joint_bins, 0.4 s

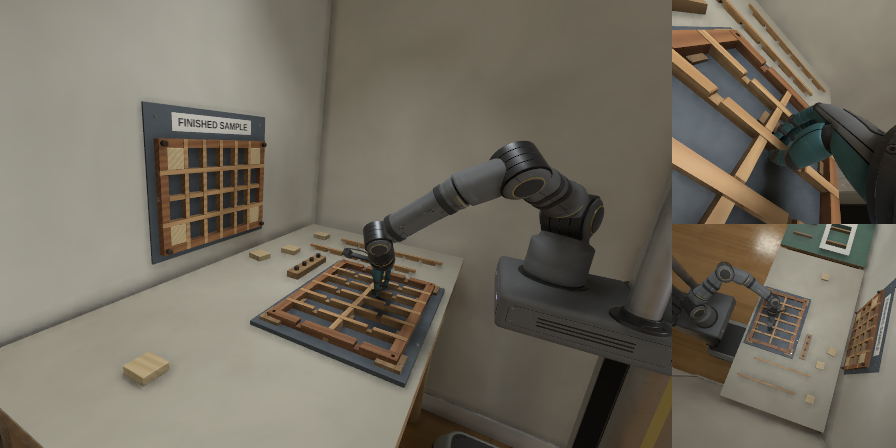R joints -61 63 -44 91 7 58 119, 459 96 828, 2 -4 -100, -8 -100 4, 12, tips 13 26 104, 20 51 106, 5 52 105. Torso joints 582. Base. Camera 247 910 1236, 39 -88 -27, -90 -43 9

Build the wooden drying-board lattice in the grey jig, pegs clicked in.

141 114 119 133 120 125 108 75 128 125 128 128 133 128 128 132 128 128 128 128 128
